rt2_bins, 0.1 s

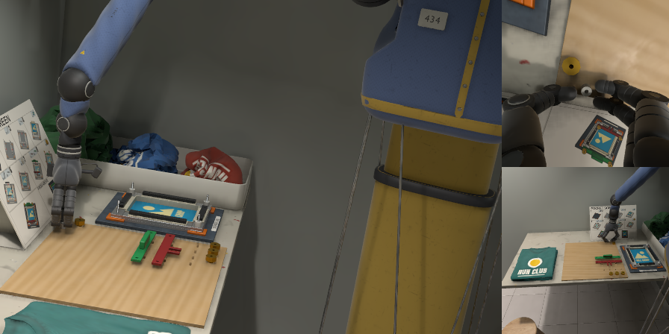R 400 -838 20, 6 4 -100, 86 51 7, 26, tips 0 -25 159, 15 24 160, -15 24 161. Camera 2032 233 803, -90 -33 -28, -38 91 15

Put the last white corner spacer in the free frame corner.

0 128 128 128 128 128 128 211 128 128 128 128 128 128 128 128 128
